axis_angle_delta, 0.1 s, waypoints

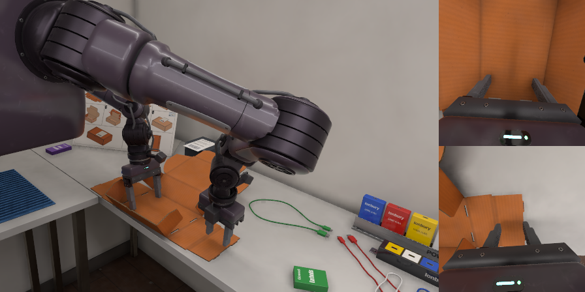R 411 -224 836, 15 12 -98, 0 -99 -12, 47. L 413 65 816, 0 -20 -98, -100 -1 0, 90. Base. Camera -207 -679 1387, 74 57 -37, 63 -77 8

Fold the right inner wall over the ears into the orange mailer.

right position: 0.1 -1.3 -0.5; rotation: -0.88 0.48 0.06 2.9; gripper: 5.0
left position: 0.0 0.0 -0.9; rotation: -0.59 0.74 -0.33 0.3; gripper: 9.0
base: 0.0 0.0 0.0
